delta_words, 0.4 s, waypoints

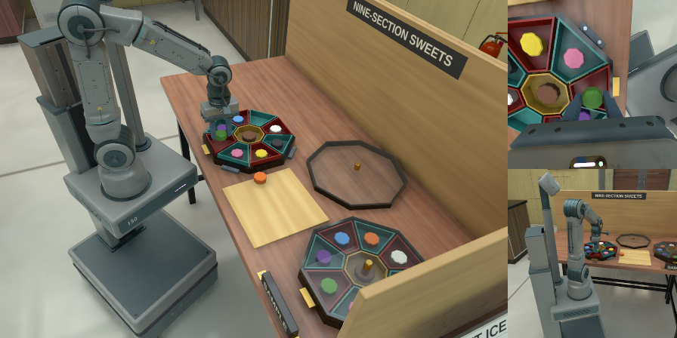R -88 723 922, 0 100 1, -92 0 -40, 39. Base. Camera 790, 2 69 72, 100 -3 0

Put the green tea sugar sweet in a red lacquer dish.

R down 20 close 1 B500500500
